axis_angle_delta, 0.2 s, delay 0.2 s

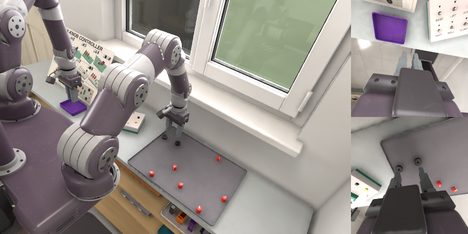R 509 -127 815, 0 1 -100, -4 -100 -1, 48. L 312 300 861, 0 0 -100, 0 -100 0, 18. Base. Camera -137 -519 1507, 66 41 -63, 60 -79 13

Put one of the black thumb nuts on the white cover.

right position: 0.6 -3.0 -0.3; rotation: -0.06 -0.04 1.00 6.5
left position: 0.0 0.0 0.0; rotation: 0.99 0.05 -0.13 0.1; gripper: 1.8
base: 0.0 0.0 0.0
